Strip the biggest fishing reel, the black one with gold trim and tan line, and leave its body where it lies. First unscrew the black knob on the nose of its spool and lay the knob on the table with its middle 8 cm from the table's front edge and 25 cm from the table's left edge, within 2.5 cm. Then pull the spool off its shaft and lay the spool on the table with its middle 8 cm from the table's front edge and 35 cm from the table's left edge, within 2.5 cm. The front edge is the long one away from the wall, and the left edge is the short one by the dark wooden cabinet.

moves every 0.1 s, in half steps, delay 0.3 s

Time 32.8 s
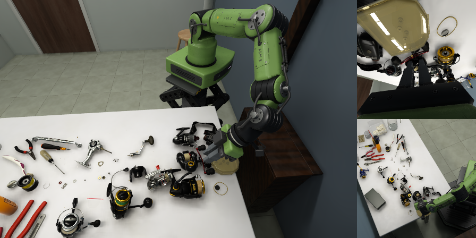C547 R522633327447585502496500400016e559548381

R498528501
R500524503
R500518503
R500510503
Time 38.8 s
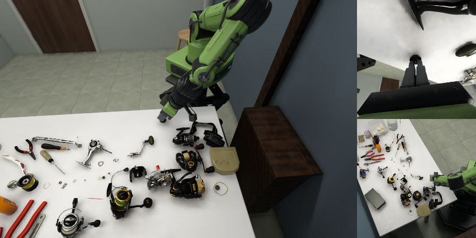C547 R479642381451585520462500407008e543538379

hold
R501478502
R502442499
R506408491499498498534
R512390479496494495500
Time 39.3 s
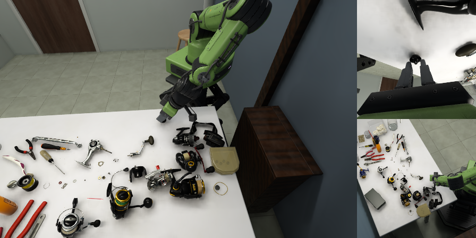C547 R479641381451585520462500407022e543538379

R527398456493488493500
R548424426490480490500
R565452402487476489500
R574474390486472488500
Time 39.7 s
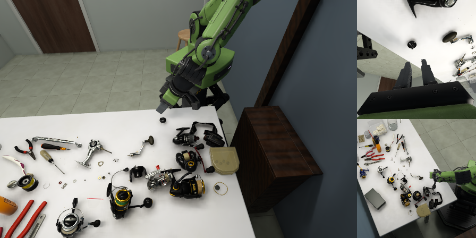C547 R482620376452587515466498406041e544520392

R577488388485470486500
R578494387484470485500e511512492
R578500387484470485500
R578508387484470485500
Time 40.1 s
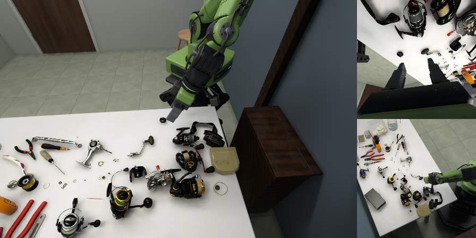C547 R495614357458591500482492402056e546516396

R572518389483472487500
R568530392486476488500
R559542403487480489500
R546552420491486491500
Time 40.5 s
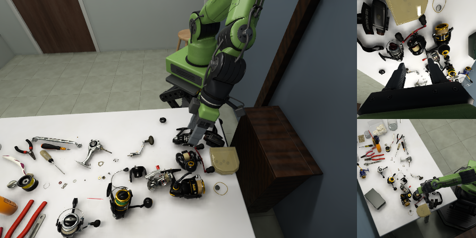C547 R511615333469593483501482402056e548520393

R530556439494492495500
R515554459
R505540476
hold
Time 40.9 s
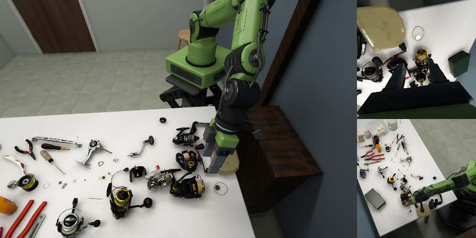C547 R523625313478594473513475404056e546534382

hold
R500498503
hold
R496508498
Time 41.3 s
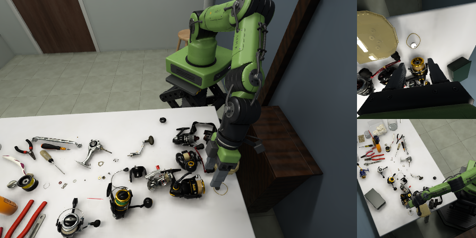C547 R524631309478593472513474404056e546540379

R490524493502498499500
R486538488504498499500
R485544486504498499500
R487540489503498500500
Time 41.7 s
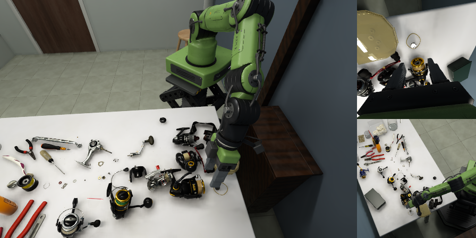C547 R523632309478593472513474404056e545540379

R490530493
R495518496500498500482
hold
hold
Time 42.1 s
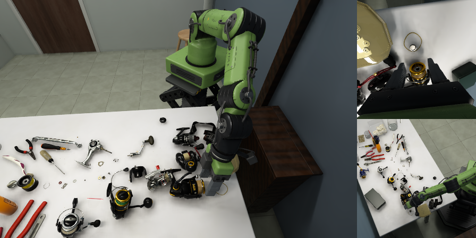C547 R520642306478594475514477404056e541550374

hold
hold
hold
R502496503
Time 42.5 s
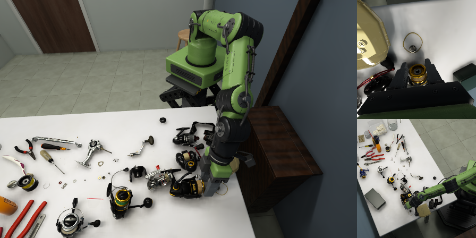C547 R520643306479594474515477404043e541551374

R505496504
R512498503
R518498504
R518498504
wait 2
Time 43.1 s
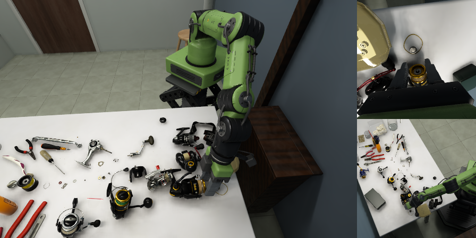C547 R521643306479594474515477404043e542551374

hold
R508498504500500500492
R516498506
R524496505
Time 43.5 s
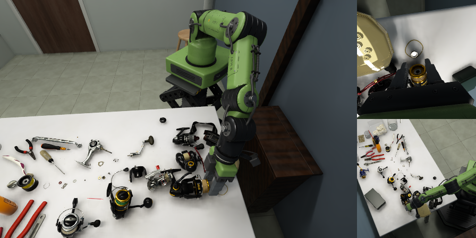C547 R524643306479594474515477404043e543551375

R524496505
R521490505
R515484504
R518478504
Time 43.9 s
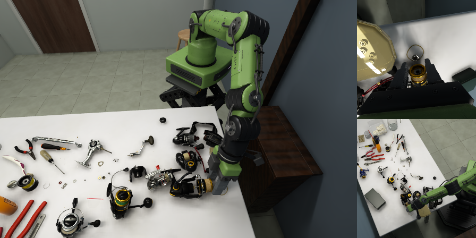C547 R528643307479594474515477404042e546550375

R519472506
R518448514
R512420526
R498398541e514416544
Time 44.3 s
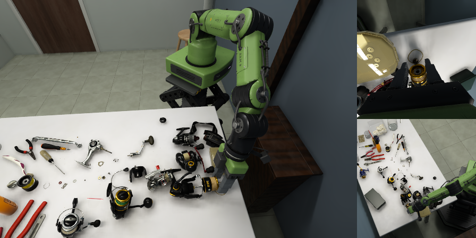C547 R532639308479594474515477404042e548548377

R482392557500502497500
R459404569499506486500
R440424578497512472500
R421448582497518458500
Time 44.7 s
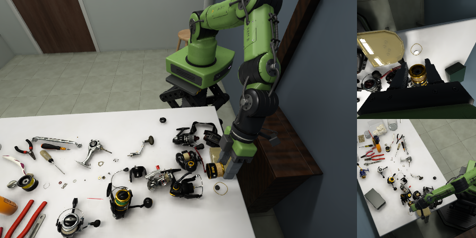C547 R532621315479594474515476404042e550531385

R411466582494520447500
R406484578492522441500
R406494575492524437500
R405500573491526433500
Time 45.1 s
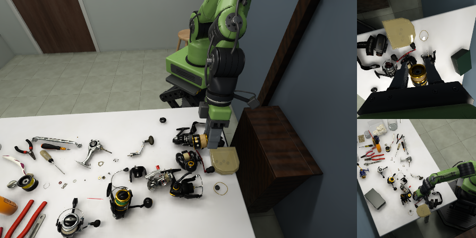C547 R520610329498596472500472404042e539516394

R401500571491526430500
R400502570491526430500e324568516
R398506571491526433500e317584541
R401510574490526435500e315594579
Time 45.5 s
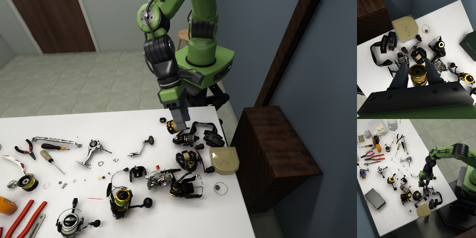C547 R501609345534587463471472408042e510512398

R399514575491524440500e323606618
R404522572490520448500e349618636
R409532566492516459500e383624639
R427548555496512474500e419616617
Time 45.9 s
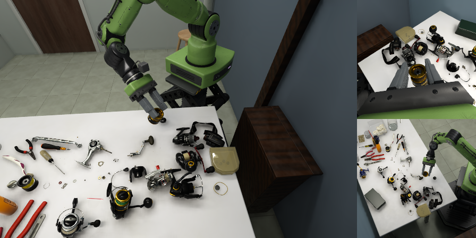C547 R478611361563558448443490419042e465533414

R447564543498508487500e454600583
R470566527499504496500
R483560514
R493548507
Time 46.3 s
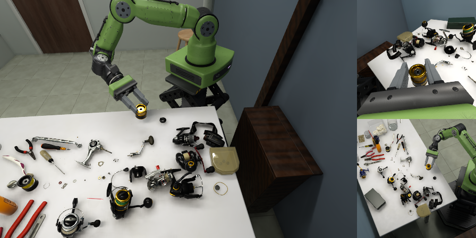C547 R462621373569541441435500424042e447557438

R498534504500500500500
R501518502
hold
hold
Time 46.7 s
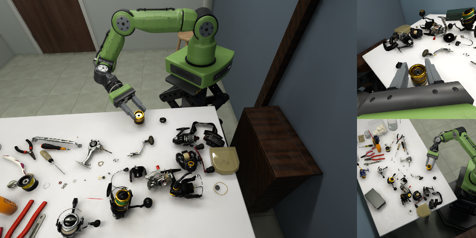C547 R460631375569541440435500424042e445566440

hold
hold
hold
R504496499
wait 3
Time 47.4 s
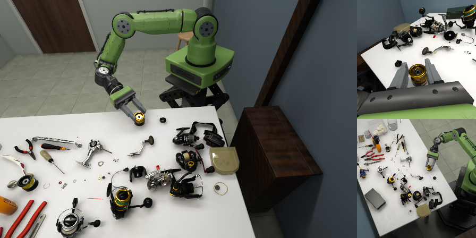C547 R459633375569540440435500424042e445569440

R501500502495500494500
R498502504490500490500
R496502505488500487500
R495500506489500488523
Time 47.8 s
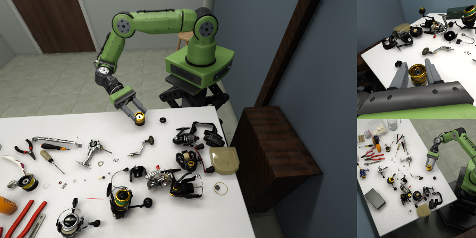C547 R460633375570539440435500424042e445570441

R498500504491500491500
hold
R502498499
hold
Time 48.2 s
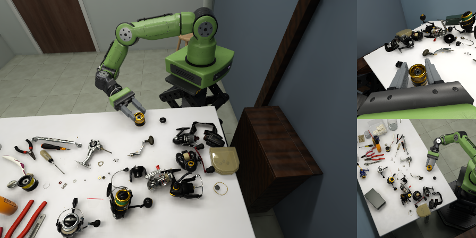C547 R459633376573528437435500424052e445582446

hold
R501496502
R491478509
R480456520
R473436524
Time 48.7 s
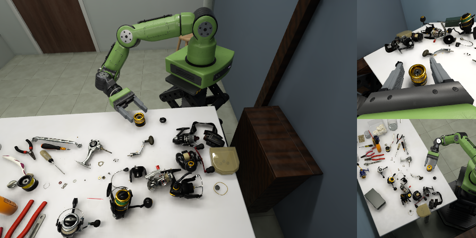C547 R458633376573528437435500424065e445583446

R473426524
R478424521
R483430517
R487436512500500500500
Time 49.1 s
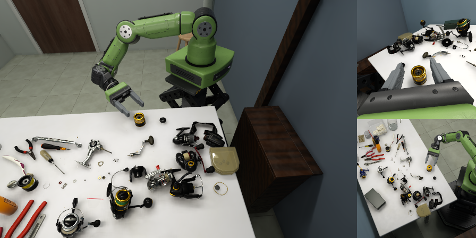C547 R455626380573528437435500424065e445579450

R490446510
R495466506
hold
hold
